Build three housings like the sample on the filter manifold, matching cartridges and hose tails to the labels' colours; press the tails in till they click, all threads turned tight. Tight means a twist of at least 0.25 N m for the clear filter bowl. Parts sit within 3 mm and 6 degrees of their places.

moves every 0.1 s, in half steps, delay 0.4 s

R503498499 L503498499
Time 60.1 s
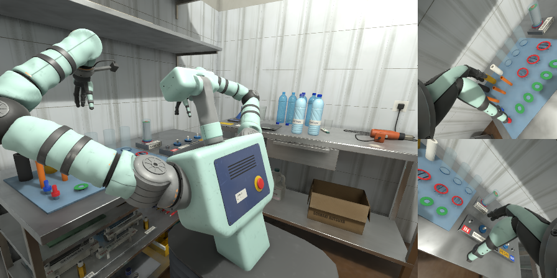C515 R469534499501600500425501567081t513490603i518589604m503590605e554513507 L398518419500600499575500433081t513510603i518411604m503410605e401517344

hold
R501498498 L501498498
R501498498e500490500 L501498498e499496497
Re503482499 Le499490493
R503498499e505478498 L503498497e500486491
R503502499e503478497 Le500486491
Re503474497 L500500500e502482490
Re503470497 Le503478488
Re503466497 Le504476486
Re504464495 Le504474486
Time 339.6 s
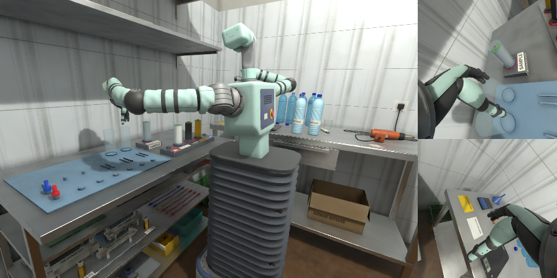C515 R561517630500600500501500600081t513490603i518589604m503590605e631494588 L385548514501600500521500402072t513503605i520418605m505419605e435514436

L477518488499486502500
L490512493
hold
hold
hold
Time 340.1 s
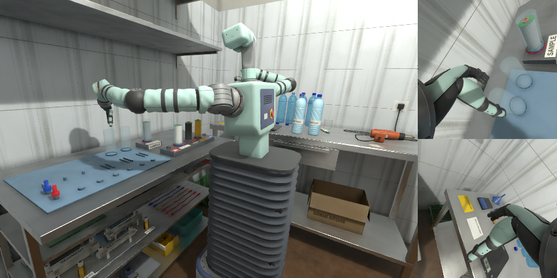C515 R561517630500600500501500600081t513490603i518589604m503590605e631494588 L371552508501600500546500411072t513503605i520418605m505419605e435515439

hold
L503514499
L503532499
L501542498
L501540498
L503534499e501512503
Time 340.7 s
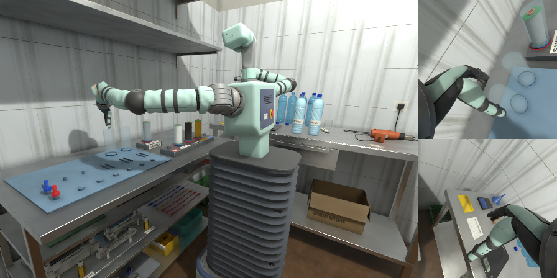C515 R561517630500600500501500600081t513490603i518589604m503590605e631494588 L370553508500600500547500412072t513503605i520418605m505419605e435516440

L503522499
L502508496
hold
hold
hold
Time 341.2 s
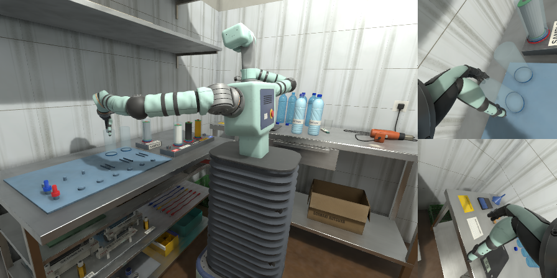C515 R561517630500600500501500600081t513490603i518589604m503590605e631494588 L370564508500600500547500412072t513503605i520418605m505419605e435520440

Lt499496500i500505500m500505500
Lt499490500i500511500m500511500
Lt500489500i500511500m501512500
Lt500491500i500511500m501512500
L503498499t500498500
Lt500491500i499503500m500504499
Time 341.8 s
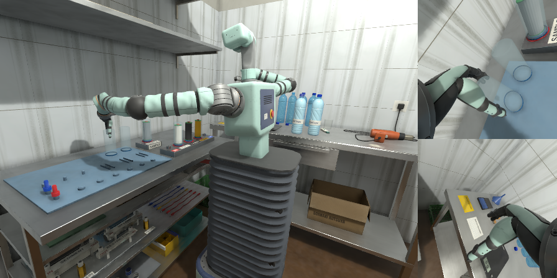C515 R561517630500600500501500600081t513490603i518589604m503590605e631494588 L370565508500600500547500412067t513501605i520421606m505421606e435520440

Lt501477498i499507499m499507498
Lt502467495i499511499m499511497
Lt502470495i499513499m499513497
Lt502469494i499516498m500516496
Lt502470494i499517498
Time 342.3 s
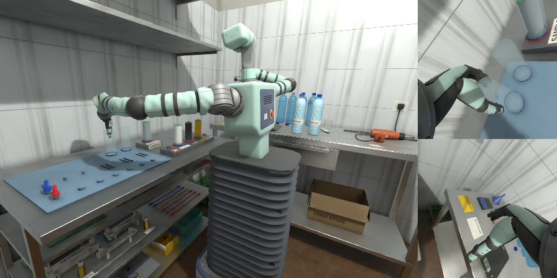C515 R561517630500600500501500600081t513490603i518589604m503590605e631494588 L370565508500600500547500412053t513496605i520430606m506431606e435520440

hold
hold
L503474499
L504450500
L510426502
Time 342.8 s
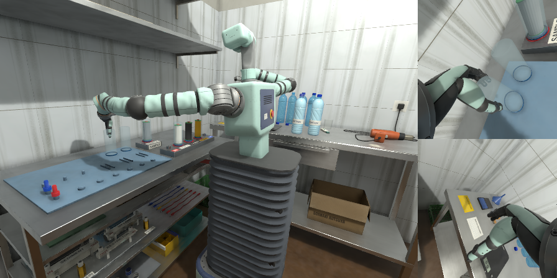C515 R561517630500600500501500600081t513490603i518589604m503590605e631494588 L370565508500600500547500412051t513493605i521430606m505430605e435520440

L517408505
L522396510
L526394511500498500500
L528402515
L536418518
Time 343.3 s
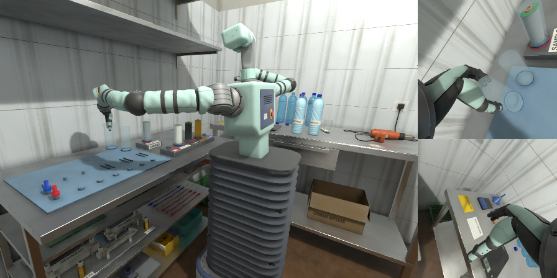C515 R561517630500600500501500600081t513490603i518589604m503590605e631494588 L372551509500600500547500412051t513493605i521430606m505430605e435513438

L552440525
L568460534500498500500e504472491
L584474543e503476493
L593484547501498498500e503482499
L594488550501498498500
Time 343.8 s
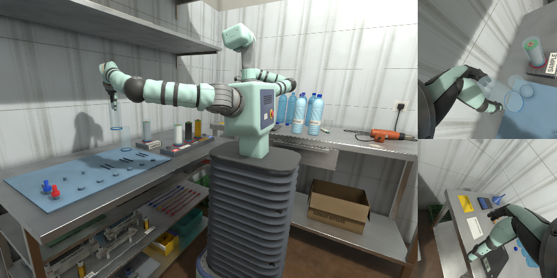C515 R561517630500600500501500600081t513490603i518589604m503590605e631494588 L381528514500600500548500412051t513493605i521430606m505430605e435502438

L596486551t503470494i498516498
L596488549501498498500
L595488548
L594486550501498498500
L594486550
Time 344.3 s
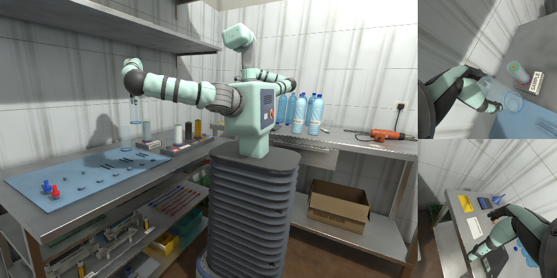C515 R561517630500600500501500600081t513490603i518589604m503590605e631494588 L405523528500600500550500413051t513493605i521430606m505430605e436496438

L596488549500498500500
L596490549500498500500
L595490548
L595492548501498498500
L595496548
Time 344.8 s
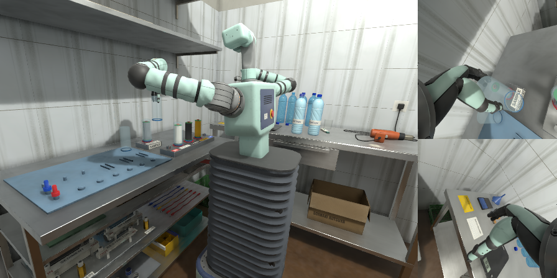C515 R561517630500600500501500600081t513490603i518589604m503590605e631494588 L431521542500600500552500415051t513493605i520430606m505430605e437490449

L593498547500498500500
L587500545
L579504539503498499500
L554512526503498499500
L530516511
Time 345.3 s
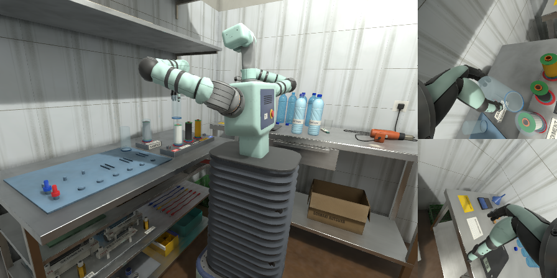C515 R561517630500600500501500600081t513490603i518589604m503590605e631494588 L457520556500600499554499416051t513493605i520430606m505430605e442482467

L513510501
hold
hold
hold
L500510496
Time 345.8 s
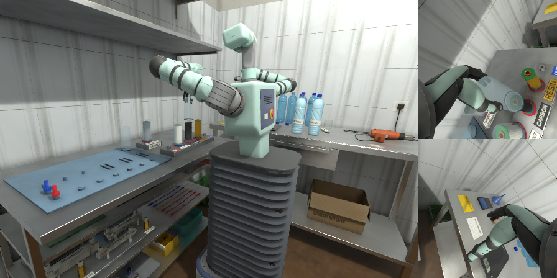C515 R561518630500600500501500600081t513490603i518589604m503590605e631494588 L470524563500600500555500416051t513493605i520430606m505430605e447481477

L498526495
L500536496
L500544496
L500552496
L502558496
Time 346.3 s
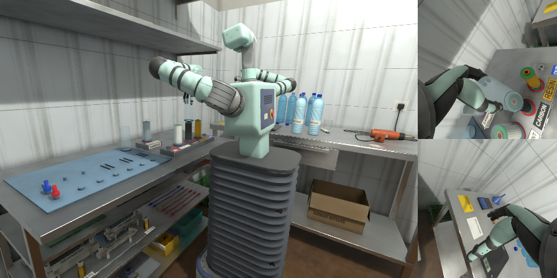C515 R561518630500600500501500600081t513490603i518589604m503590605e631494588 L470527563500600500555500416051t513493605i520430606m505430605e446483477

L502560496
L502560496
L501558498
L501554498
L502540496
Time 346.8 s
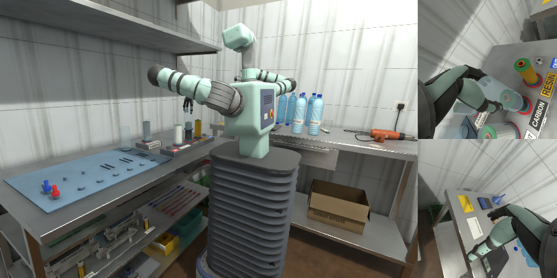C515 R561517630500600500501500600081t513490603i518589604m503590605e631494588 L469543563500600500555500416051t513493605i520430606m505430605e444491478

L502526496
L502512496
hold
hold
hold
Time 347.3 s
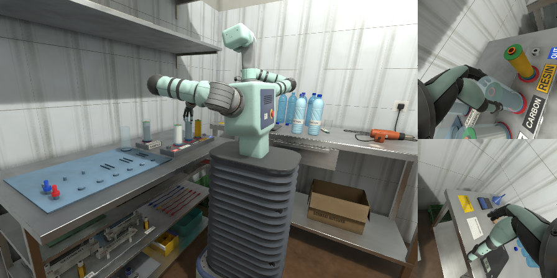C515 R561517630500600500501500600081t513490603i518589604m503590605e631494588 L470556563500600500555500416051t513493605i520430606m505430605e443500480

L500500496500506500500
L500500496500516500500
L500500496500546500500
L502500496500578500500
L500500496500592500500
L500500496500596500500
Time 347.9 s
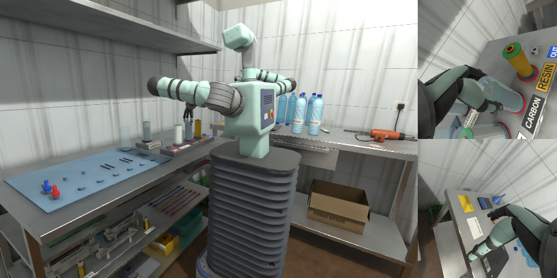C515 R561518630500600500501500600081t513490603i518589604m503590605e631494588 L470556563500600500552500414051t514493605i520429606m505430605e443501478

L499500497500596500500
L499500497503594499500
L500500496503596499500t500470494i498517498
L500500496500596500500
L500500496500596500500
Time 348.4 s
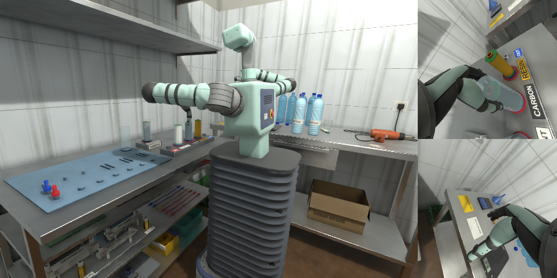C515 R561517630500600500501500600081t513490603i518589604m503590605e631494588 L470556563500600499479499402050t514492605i520429605m505430605e439510472

L500500496500596500500
L500500496500596500500
L502500496500594500500
L502500496500590500500
L502498496500586500500e583492580
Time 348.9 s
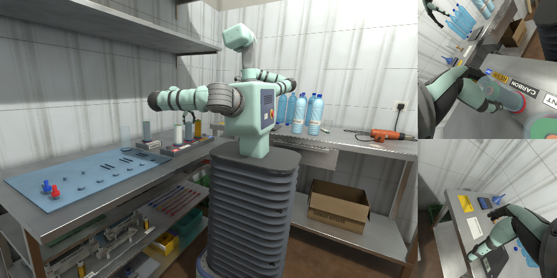C515 R561518630500600500501500600081t513490603i518589604m503590605e631494588 L470556563500600500411500455050t513492605i520429605m505429605e446518485

L502500496502560501500
hold
L500500496500506500500
hold
hold
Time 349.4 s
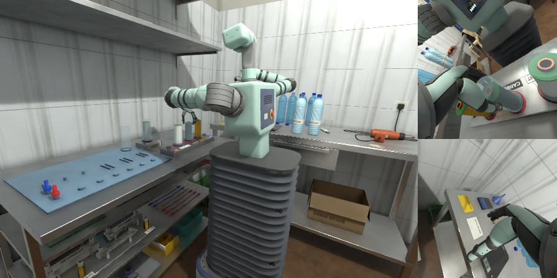C515 R561518630500600500501500600081t513490603i518589604m503590605e631494588 L470556563500600500406500534051t513492605i520429605m505430605e463515504

L502496496
hold
hold
L502498496
hold
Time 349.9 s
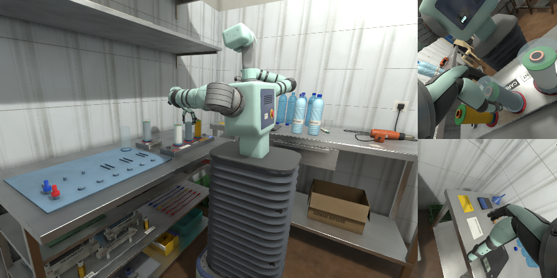C515 R561517630500600500501500600081t513490603i518589604m503590605e631494588 L470556563500600500408500539051t513493605i520429605m505430605e464515505

Lt500485499i500508500m500508499
L500500496t500499500i500500501m500500501
Lt500501500i500499500m500499500
Lt500501500i500499500m500499500
Lt500502500i500498500m500498500
Lt500502500i500497500m500498500
L502498496500478500500t500507500i500493500m500492500e485518485
L502498496500436500500t500505500i500495500m500494500
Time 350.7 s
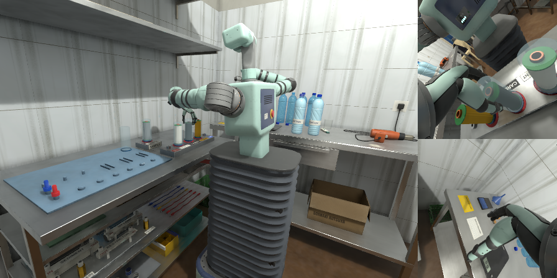C515 R561517630500600500501500600081t513490603i518589604m503590605e631494588 L470556563500600500408500539054t513495605i520428606m505428606e464515505

L498498495500406500500
L496496494502396501500
L500496496502396501500t500499500m501500500
L502496496501396498500
L503496499501396498500
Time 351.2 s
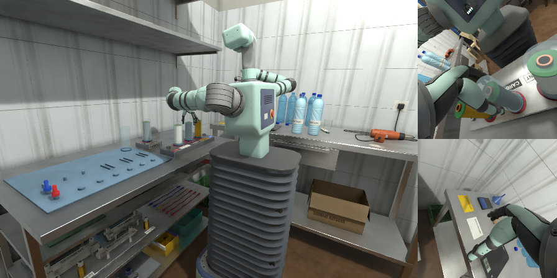C515 R561518630500600500501500600081t513490603i518589604m503590605e631494588 L470557563500600499400500509067t513501605i520421606m505421606e455522495

L501498498503398499500e475510443
L501498498503398499500
L502498496501398498500
L502496496501398498500e492476499
L501496498500396500500
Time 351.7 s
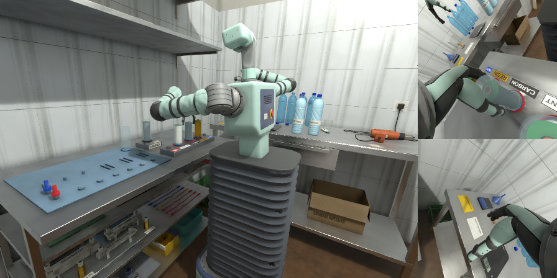C515 R561517630500600500501500600081t513490603i518589604m503590605e631494588 L470557563499600499438498422067t513500605i520421606m506421606e443529475

L501496498500396500500
L501496498502396501500
L501496498500396500500
L501496498500396500500
L501496498499420502500
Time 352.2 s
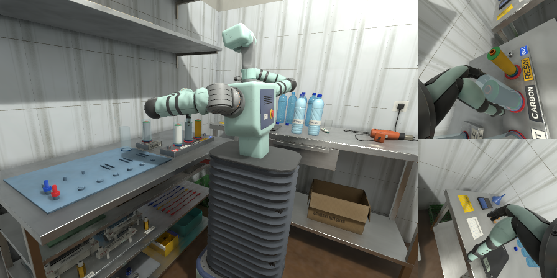C515 R561517630500600500501500600081t513490603i518589604m503590605e631494588 L470557563500600499529499404067t513500605i520421606m506421606e442521476

L499494497499462502500
hold
hold
L500498496500500500500
hold
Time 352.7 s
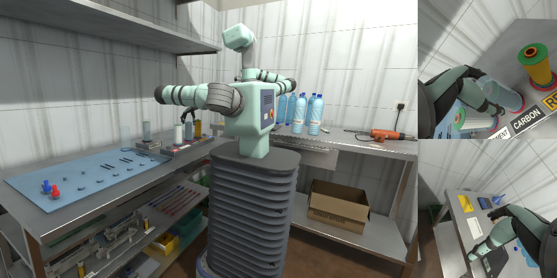C515 R561518630500600500501500600081t513490603i518589604m503590605e631494588 L470557563500600500591500458067t513500605i520421606m506421606e449508490

hold
Lt500496500i500503500m500505500
Lt500490500i500508500m500510500
Lt500489500i500509500m500511500
Lt500490500i500509500m500512500
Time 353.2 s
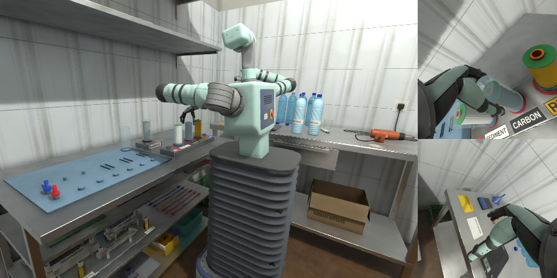C515 R561517630500600500501500600081t513490603i518589604m503590605e631494588 L469557563500600500591500459067t513500605i520421606m506421606e449508491

Lt500501500i500501500m500501500
Lt500491500i499501500m499505499
Lt501479497i499506499m499509497
Lt502470495i499511499m499514496
L501496498500502500500t502472495
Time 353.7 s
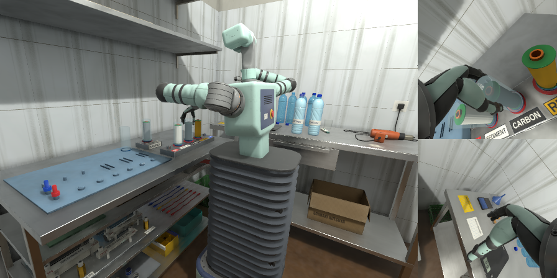C515 R561517630500600500501500600081t513490603i518589604m503590605e631494588 L469557563500600500591500459054t513495605i520428606m506429606e449508490

L501496498500508500500t502471494i499513498m500516496
L501496498500532500500
L501498498500568500500i499513499
L502498496500592500500
L502496496502602501500
L501496498502602501500
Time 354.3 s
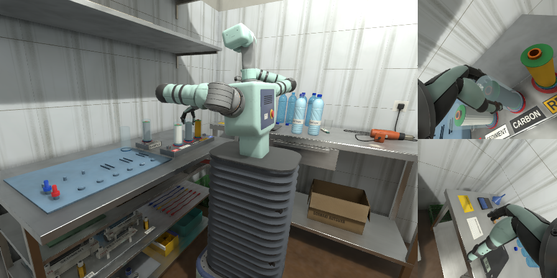C515 R561517630500600500501500600081t513490603i518589604m503590605e631494588 L470557563500600500586500449051t513492605i520429605m505430605e448510488

L501498498500602500500e489544456
L502498496500602500500t500472495
L502498496501602498500
L502498496500602500500e512522516
L500498496502602501500
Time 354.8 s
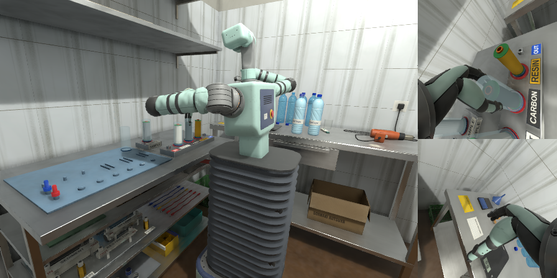C515 R561517630500600500501500600081t513490603i518589604m503590605e631494588 L470557563500600499512499401051t513492605i520428605m505430605e441524473

L500498496502602501500
L502498496500602500500
L502498496500602500500
L502498496502602501500
L500498496502602501500
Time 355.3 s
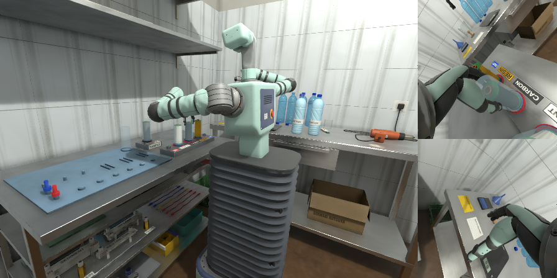C515 R561518630500600500501500600081t513490603i518589604m503590605e631494588 L470557563500600500425500434051t512492605i520428605m505429605e445528479

L501496494500602500500
L500496496499576502500
L500496496501536503500
hold
hold
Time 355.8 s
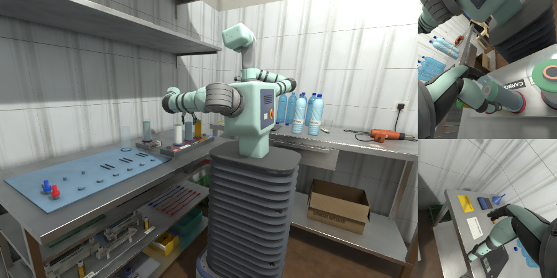C515 R561518630500600500501500600081t513490603i518589604m503590605e631494588 L470557563501600500403501524051t511492605i520429605m505429605e460519501

hold
L500498496500500500500t501486499i500507500m500508499
Lt501500500i500501500m500501500
Lt500501500i500499500m500499500
Lt500501500i500498500m500498500
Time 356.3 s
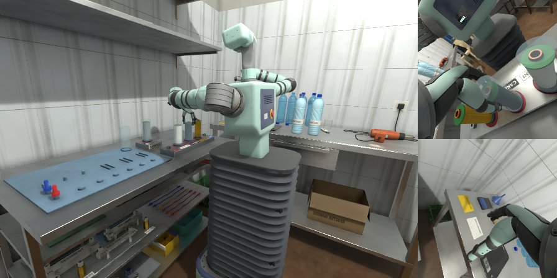C515 R561517630500600500501500600081t513490603i518589604m503590605e631494588 L470557563500600500408500540051t511492605i520429605m505429605e464516504

Lt500501500i500498500m500498500
L502496496500494500500t500502500i500497500m500498500
L502496496500456500500t501508500i500492500m500493500
L500498496500416500500t501506500i500494500
L499498493500400500500i500498500m501497500
L498496495500396500500
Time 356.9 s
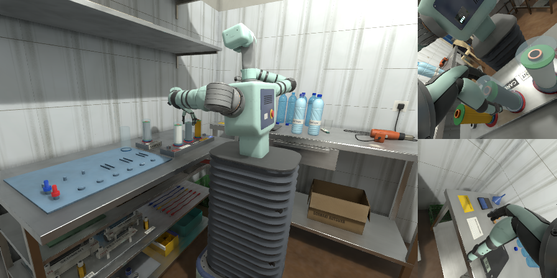C515 R561518630500600500501500600081t513490603i518589604m503590605e631494588 L470557563500600500408500538057t511495605i520425606m505426605e463516504

L501496498501396498500
L503496499503396499500t500499500e462528427
L503496499503396499500
L502496496501396498500
L502496496501398498500e482486466
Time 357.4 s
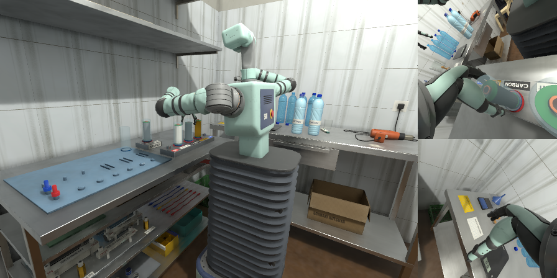C515 R561517630500600500501500600081t513490603i518589604m503590605e631494588 L469557563499600499412499452067t512501605i520421606m506421606e447526483

L502496496503398499500
L501496498503398499500
L501498498500398500500
L501496498500396500500
L501496498500396500500
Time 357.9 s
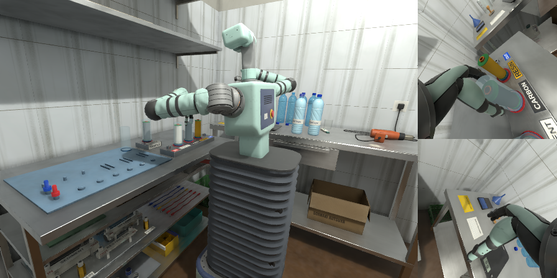C515 R561517630500600500501500600081t513490603i518589604m503590605e631494588 L470557563500600499491499400066t512500605i520421606m506421606e441525472

L501496498500396500500
L501496498500402500500
L501496498500440500500
L502496496499478502500
L500496496
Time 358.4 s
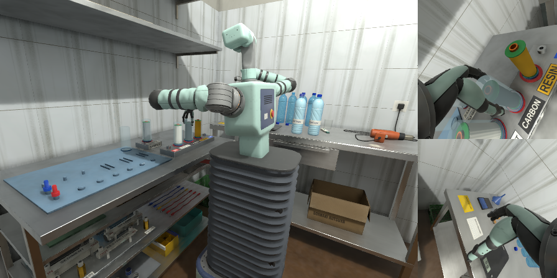C515 R561518630500600500501500600081t513490603i518589604m503590605e631494588 L470557563501600500577500437066t512500605i520421606m506421606e446512485

hold
Lt500498500i500501500m500502500
Lt500492500i500507500m500508500
Lt500489500i500511500m500512500
Lt500489500i500510500m500512500
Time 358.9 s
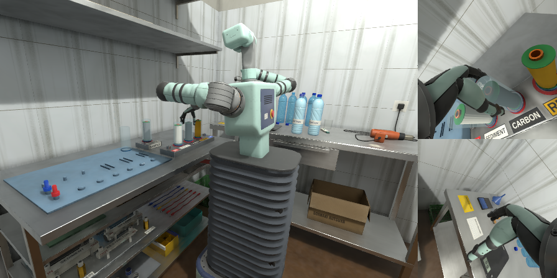C515 R561517630500600500501500600081t513490603i518589604m503590605e631493588 L469557563500600500592500460066t512500605i520421606m506421606e450507491

Lt500502500i500510500m500501500
Lt501491500i500502500m500504499
Lt501480498i499506500m500509498
Lt502470495i499510499m499513497
L502498496500502500500i499511499
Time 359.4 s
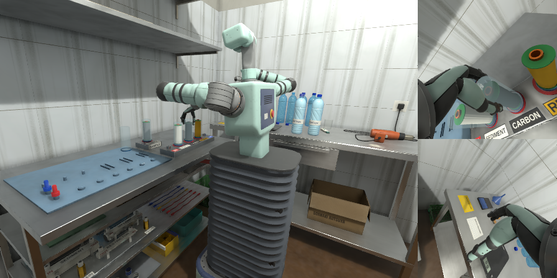C515 R561517630500600500501500600081t513490603i518589604m503590605e631494588 L469557563500600500592500460053t512495605i520429606m506429606e450507491

L502498496500506500500t502471494i499513498m500515496e497514497
L499498497500516500500i499514498
L499498497501550498500
L502498496501584498500
L502498496500598500500
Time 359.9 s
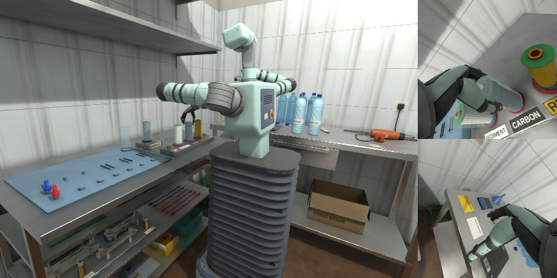C515 R561517630500600500501500600081t513490603i518589604m503590605e631494588 L470557563500600500591500458051t513492605i520429606m505429605e449508490

L502498496502602501500
L502498496502602501500
L502498496501602498500
L502498496501602498500
L502498496501602498500e508526506
